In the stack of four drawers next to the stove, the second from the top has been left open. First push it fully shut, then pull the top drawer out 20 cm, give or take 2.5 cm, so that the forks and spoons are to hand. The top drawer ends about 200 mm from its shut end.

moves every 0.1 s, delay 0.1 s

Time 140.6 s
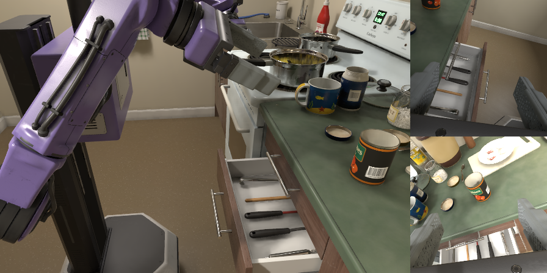C531 R524536364587548514503524403094e428574330 L525565484511546412401497486094e449528578

hold
R499507497502502501500
R498518493505505502500
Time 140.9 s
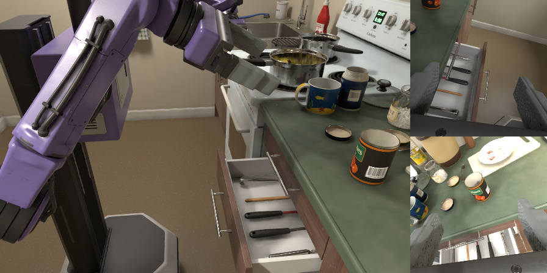C531 R524536364587548514503524403094e428574330 L525565484511546412401497486094e449528578

R497529488508508503500
R497536486510509504500
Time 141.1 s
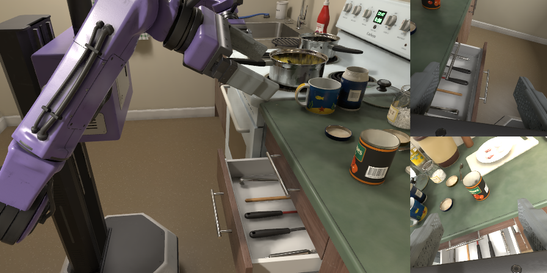C531 R523539363586549513500526404094e428575330 L525565484511546412401497486094e449528578

R496545483513511505500
R495554480515513506500
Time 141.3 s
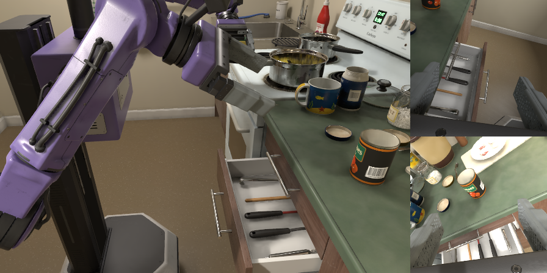C531 R523544361586549512494532405094e425578330 L525565484511546412401497486094e449528578

R494563478517516506500
R493568477517517506494
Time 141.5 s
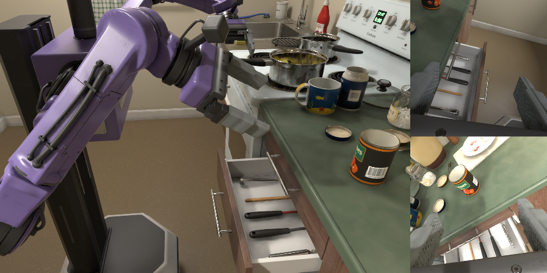C531 R522553358585551510487539409094e421583332 L525565484511546412401497486094e449528578

R493571478517517506500
R492573479517517506491
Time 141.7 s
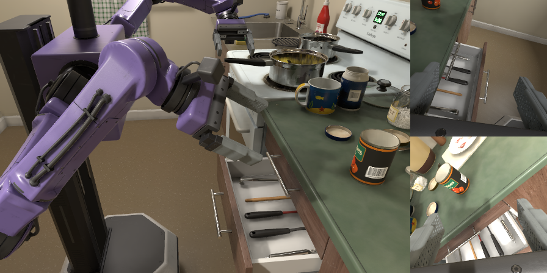C531 R521563354585553507478547415088e416589334 L525565484511546412401497486094e449528578

R491575481517517506500
R491576483516517505496
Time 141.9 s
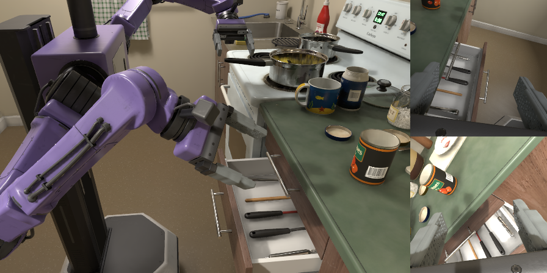C531 R520574351584555504469554422084e410595338 L525565484511546412401497486094e449528578

R490576486515516505500
R490576488515515504495e463518529
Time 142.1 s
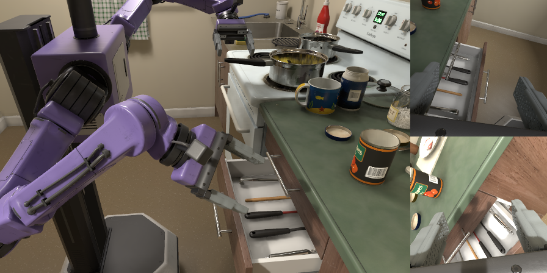C531 R519586348583556502461559430080e405600342 L525565484511546412401497486094e449528578

R489576492514515504500e461504524
R489577495514514504496e461490517
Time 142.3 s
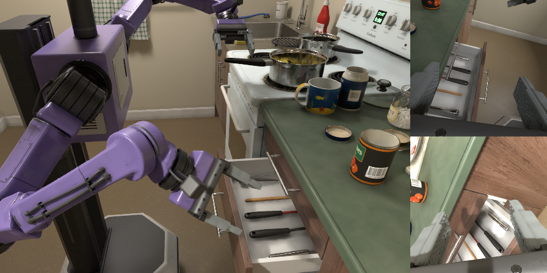C531 R517598346581558500454564438075e399604347 L525565484511546412401497486094e449528578

R487577499513514503500e464482513
R486576504512513503496e470479508
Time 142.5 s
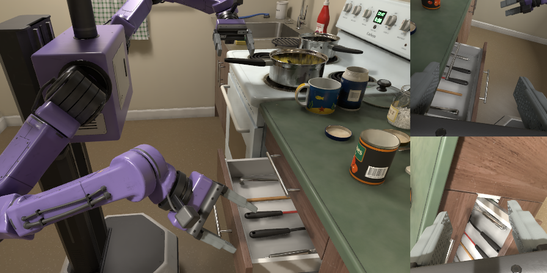C531 R516609345580560498449567446071e393604350 L525565484511546412401497486094e449528578

R486575510511513503500e476480505
R485574516511512502496e483483503
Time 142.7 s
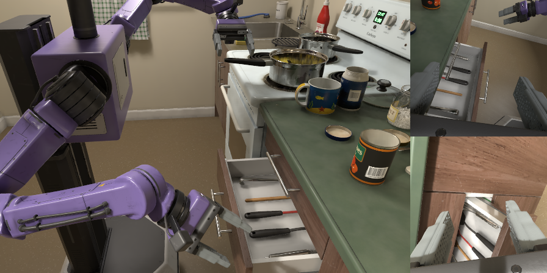C531 R514621346579561496444569455067e388601352 L525565484511546412401497486094e449528578

R484571524510511502500e489489503
R483568531510511502496e493498505
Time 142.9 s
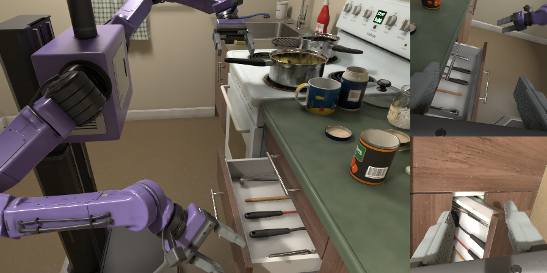C531 R512632348578562494441571462063e385598353 L525564484511546412401497486094e449528578

R483563540509510502500e496506508
R483557548508509502500e499511508
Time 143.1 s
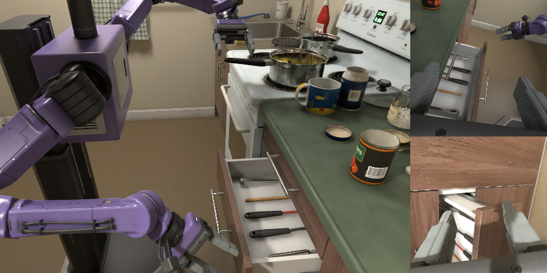C531 R509643353577563493438572470059e384597353 L525565484511546412401497486094e449528578

R487543543507507501500e504504500
R491526530e509491486
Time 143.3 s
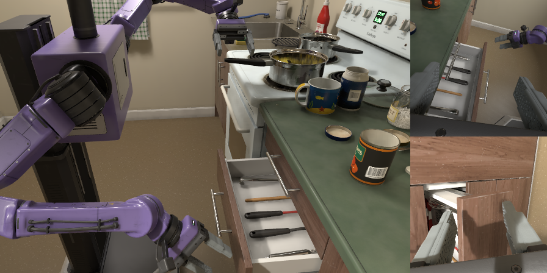C531 R507652360576564492436573476059e384598355 L525565484511546412401497486094e449528578

Re514477474
Re520470468
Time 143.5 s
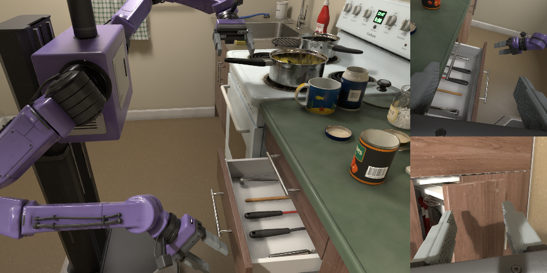C531 R506656365576564491436574479059e384599354 L525565484511546412401497486094e449528578

Re523468468
Re525466469
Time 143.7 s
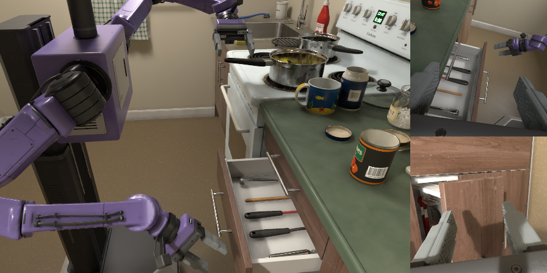C531 R505657365576564491435574480059e387594350 L525565484511546412401497486094e449528578

Re527467472
Re529467474
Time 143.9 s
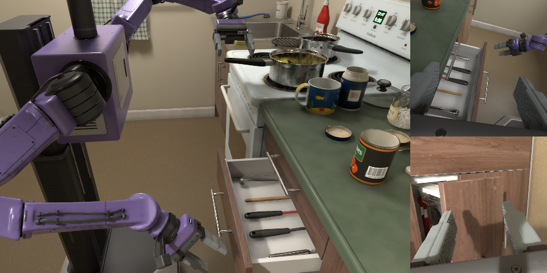C531 R505657365576565492435573480059e390589345 L525565484511546412401497486094e449528578

Re530467476
Re531470480
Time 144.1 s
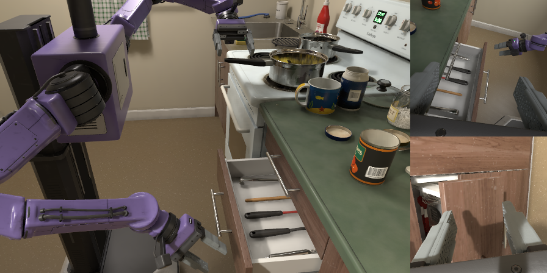C531 R505657365576565492435573480059e394584341 L525565484511546412401497486094e449528578

Re532470482
Re532471484
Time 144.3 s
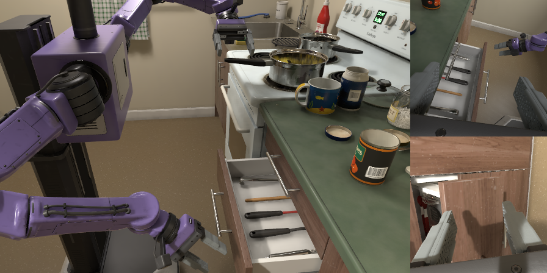C531 R505657365576565492435573480059e399579337 L525565484511546412401497486094e449528578

Re534471486
Re531475489
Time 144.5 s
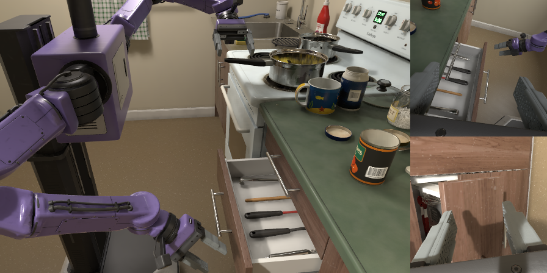C531 R505656365576565492435573480059e403575334 L525565484511546412401497486094e449528578

Re531477491
R500502505500501500497e532482492
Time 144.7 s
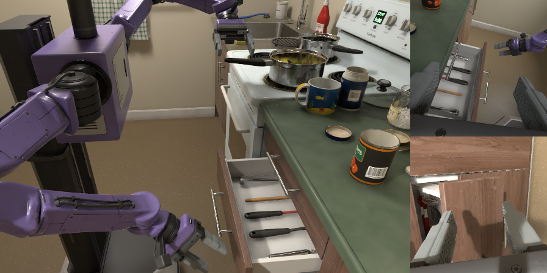C531 R505656365576565492435573480059e408570332 L525564484511546412401497486094e449528578

R496511523502502500500e546493492
R492519540503504501500
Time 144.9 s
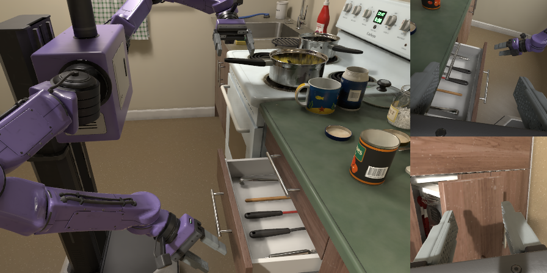C531 R505657366576565491435573480056e412567331 L525564484511546412401497486094e449528578

R491520545504504501500
R492516541503504501500
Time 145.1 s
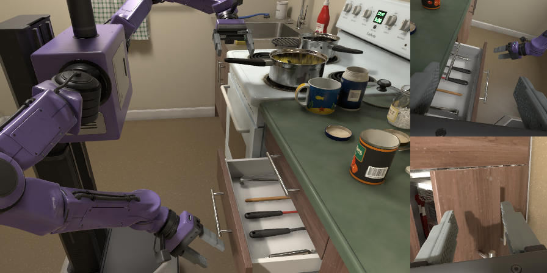C531 R504660372576565491435574482056e420567330 L525565484511546412401497486094e449527578

R494510533502503500500
R494508530502503500500
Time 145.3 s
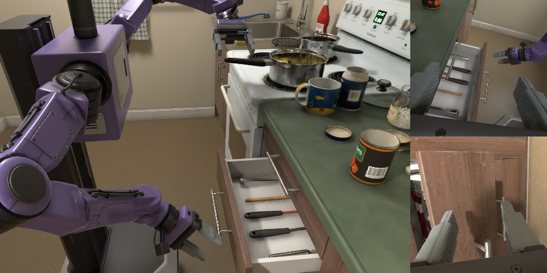C531 R503662378575565491434574485056e429570329 L525565484511546412401497486094e449528578

R495508531e538516507
R494508542503503501500e543526512
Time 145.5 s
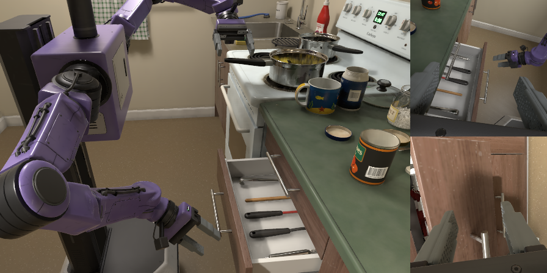C531 R502663383575565490434574487056e435572330 L525564484511546412401497486094e449528578

R493508556503503501500e551537519
R492507568503504501500e562545529
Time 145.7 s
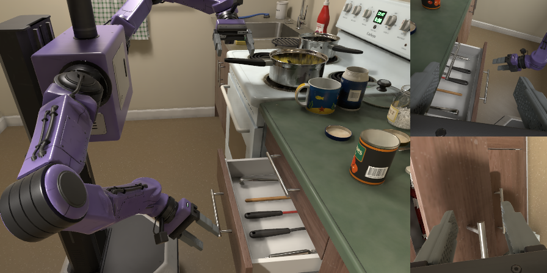C531 R502665389575565490434574488056e441574331 L525565484511546412401497486094e449528578

R494505573503504501500e564549539
R503506569
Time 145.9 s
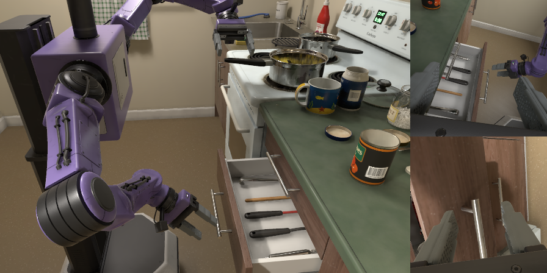C531 R501666399574566490433574491056e450581334 L525564484511546412401497486094e449528578

R513509559502502500500
R522510541
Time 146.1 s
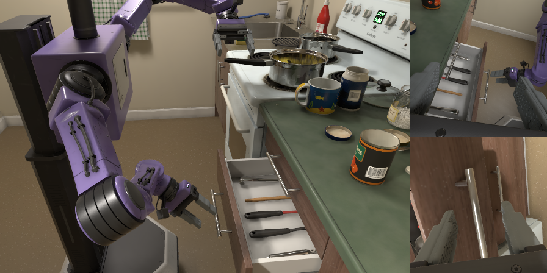C531 R501667410574566489433574493056e460588340 L525565484511546412401497486094e449528578

R528510524
R530507512
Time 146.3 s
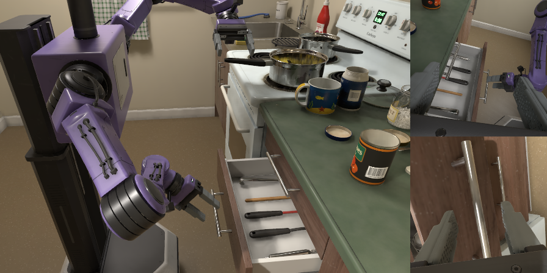C531 R505668416574566489433574494056e467593347 L525565484511546412401497486094e449528578

R532504506
R537501505501500499500
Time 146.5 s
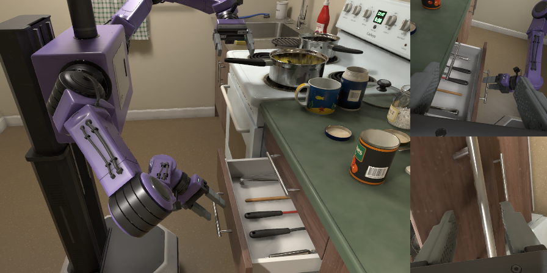C531 R510670418574566489433574494056e470594349 L525565484511546412401497486094e449528578

R546501505500500498500
R553501506500500498500
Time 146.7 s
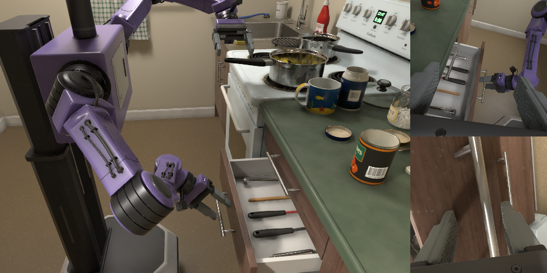C531 R514670418575566489433574494055e471594350 L524564484511546412401497486094e449528578

R555501506500500498500e509503510
R556500506501500497500e508504510
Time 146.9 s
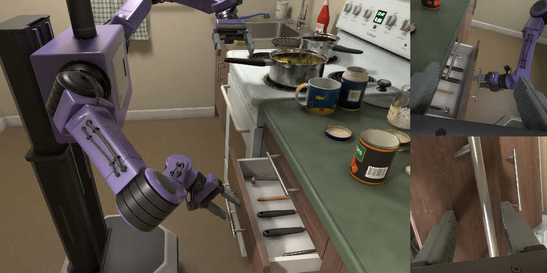C531 R523670419575565489434575494055e473594352 L524564484511546412401497486094e449528578

R555500505
R554500505501500497500
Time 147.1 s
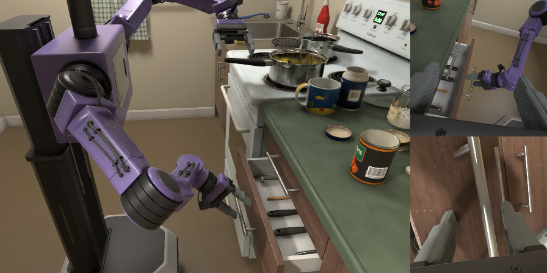C531 R531670420576564489435576494055e474594353 L525564484511546412401497486094e449528578

R552500505500500497500
R546500505
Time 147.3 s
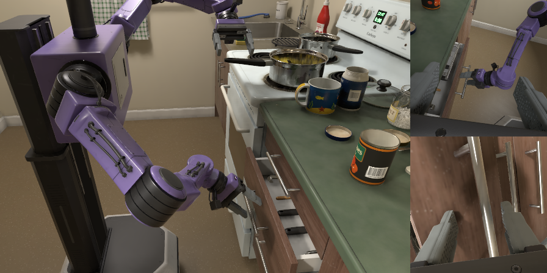C531 R539670421577563489436577495055e476595355 L524564484512546412401497485094e449528578

R538500504500500498500
R529500503
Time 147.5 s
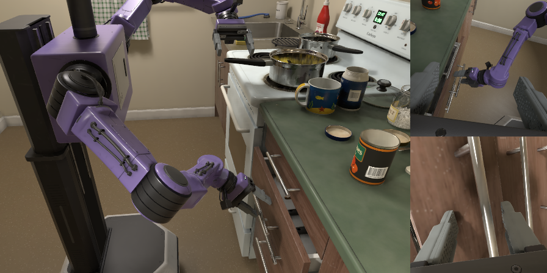C531 R547670421578562489437578494056e478595358 L525565484511546412401497486094e449528578

R522500502e502506506
R516500502500500499500e498509504
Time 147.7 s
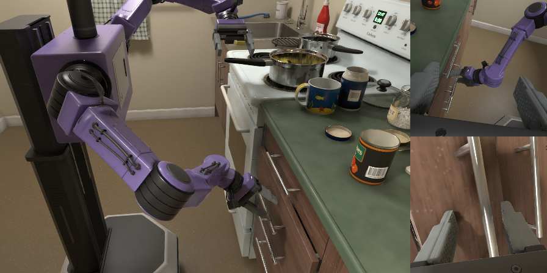C531 R551670422578562489438578495055e480595360 L525564484511546412401497486094e449528578

R511500501e496509502
R500500500
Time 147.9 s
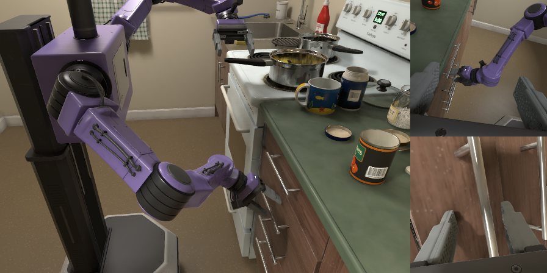C531 R554670422578561489438578494056e480596360 L525565484511546412401497486094e449528578

R488499499
R472495497
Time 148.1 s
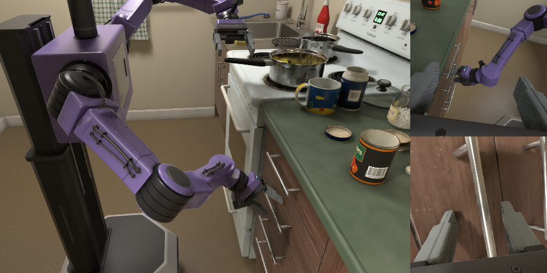C531 R554670422578561489438578494056e479598361 L525565484511546412401497486094e449528578

R460490497
R459483497
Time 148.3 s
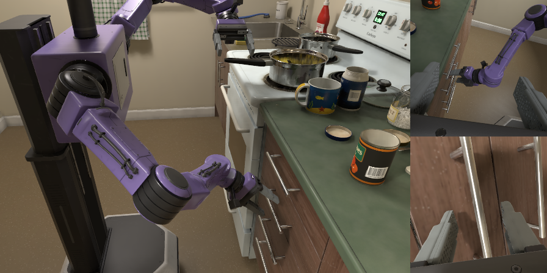C531 R550670422579561489438579495056e478598359 L525565484511546412401497486094e449528578

R466479498
R479482499
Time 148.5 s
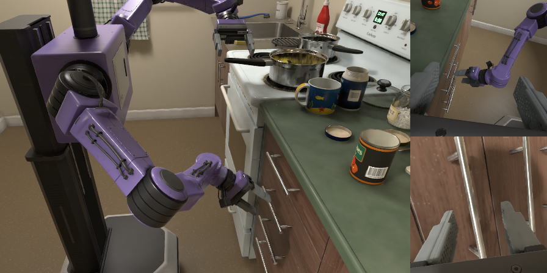C531 R543667421579561489438579494056e476596357 L525565484511546412401497486094e449528578

hold
hold
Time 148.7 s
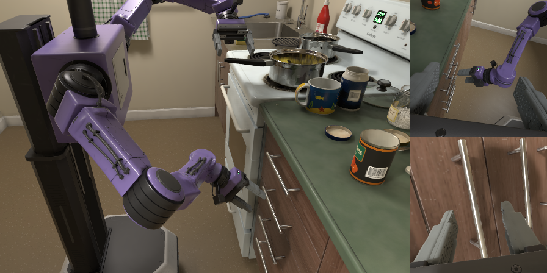C531 R540664421579561489438579495056e475595354 L525564484511546412401497486094e449528578

hold
hold
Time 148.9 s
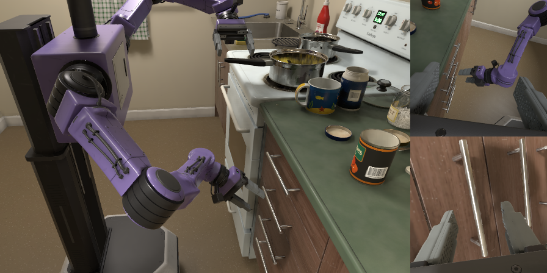C531 R539663421579561489438579495056e475594354 L525565484511546412401497486094e449528578

hold
R499497500 L500497500
R500491500e498492499 L500491500e500491500
R500482500e498484499 L500482500e500483500
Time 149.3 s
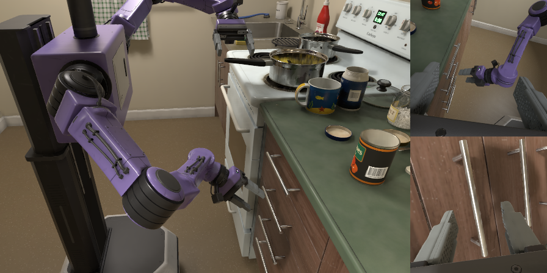C531 R539663421579561489438579495056e475594354 L525564484511546412401497486094e449528578

R500474500e499475499 L499474500e500474500
R500467500e499469498 L499467500e499470500
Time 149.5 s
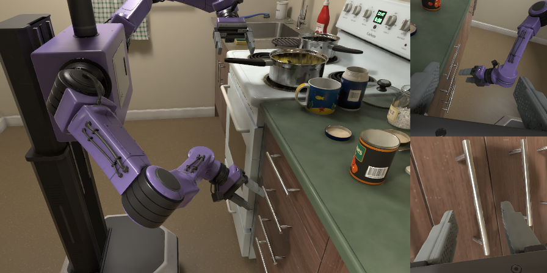C531 R539661421579561489438579494056e475593354 L525562484511546412401497486094e449526578

R500463500e500467498 L499464500e499467499
R500465500e500467498 L500465500e499468499
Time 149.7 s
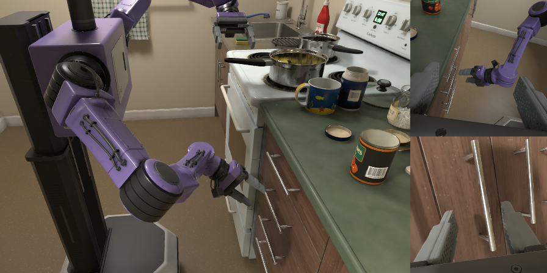C531 R539657421579561489438579494056e474588354 L525558484511546412401497486094e449521578

R500468500e500469499 L500468500e499469499
R500470500e500470499 L500470500e500471500
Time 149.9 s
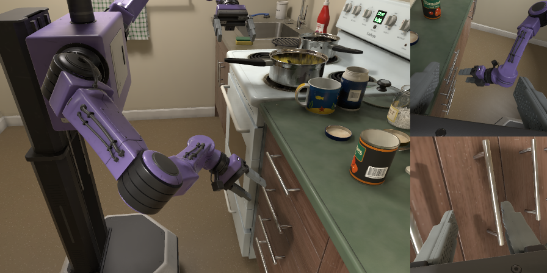C531 R539651421579561489438579495056e474583353 L525552484511546412401497486094e449516578

R500471500e500471500 L500471500e500471500
R500471500e500471500 L500471500e500471500
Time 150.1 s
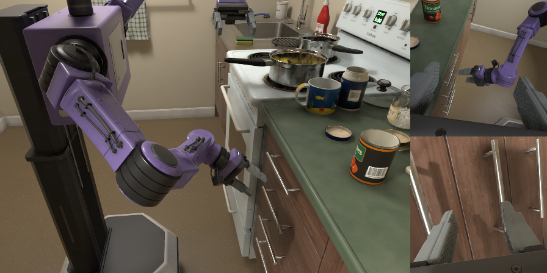C531 R539646421579561489438579495056e475579353 L525547484511546412401497486094e449512578

R500471500e500471500 L500471500e500471500
R500472500e500471500 L500471500e500471500
